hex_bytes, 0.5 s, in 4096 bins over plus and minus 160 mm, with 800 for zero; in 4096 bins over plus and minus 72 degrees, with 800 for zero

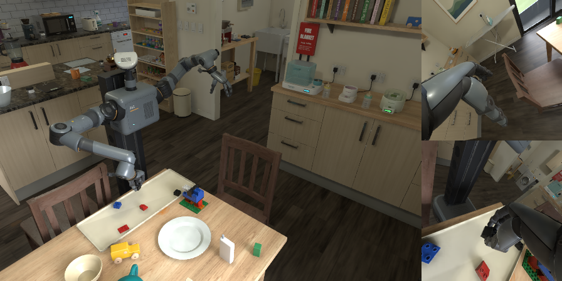R -395 1008 1175, 0 100 3, 21 -3 98, 25, tips 16 29 123, 26 70 125, 6 71 125, -14 43 56. L 60 674 1667, 1 100 0, -91 1 42, 96, tips 17 13 122, 29 -106 123, 6 -107 125, -18 -107 121. Base. Camera 1106, 0 52 85, 100 0 0

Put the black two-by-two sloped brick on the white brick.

5DA8AB6F17EE7D4BD1E50800800800800800800800800800800800800800800800800800800000800800800800800800800800800800800800800800800
